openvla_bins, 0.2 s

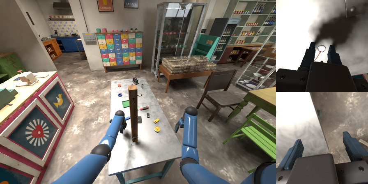R 360 313 783, 0 80 60, 100 -6 8, 94. L -146 362 901, 0 80 60, -25 58 -77, 31. Base. Camera 844, 0 -80 -60

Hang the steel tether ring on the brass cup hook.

128 128 128 128 128 128 255 128 128 128 128 128 128 68 128 128 128
